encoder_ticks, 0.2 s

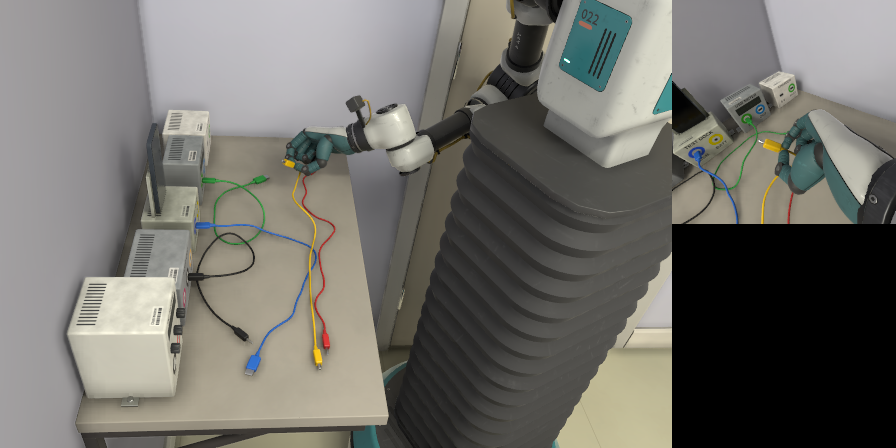R joints -33 17 113 -42 -47 136, 335 -374 78, 76 9 -65, 11 -99 -1, 0, tips 17 38 105, 19 55 108, 6 44 65, -10 42 57, -22 41 52. Torso joints 457. Base. Camera 797 494 786, -42 -63 -65, -87 49 9
1675,2243,3336,1572,1518,3601,0,17,38,105,19,55,108,6,44,65,-10,42,57,-22,41,52,457,0,0,2048

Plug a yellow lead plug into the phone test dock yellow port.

1838,2167,3313,1628,1354,3459,0,18,41,104,19,51,106,6,44,65,-10,43,57,-21,41,52,457,0,0,2048
